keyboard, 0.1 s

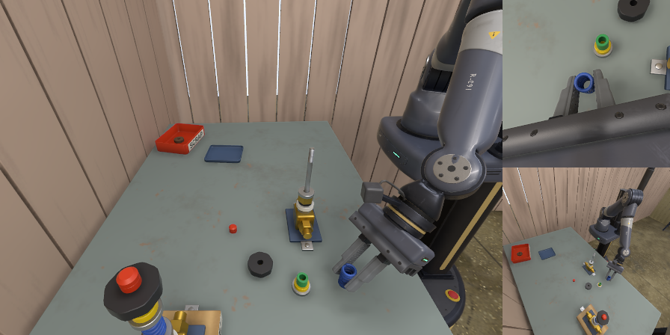R 150 391 245, -60 77 -22, -35 0 94, 23. Base. Camera 444, -1 56 83, 100 3 0

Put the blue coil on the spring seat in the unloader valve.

> a2 r20 w8 x23
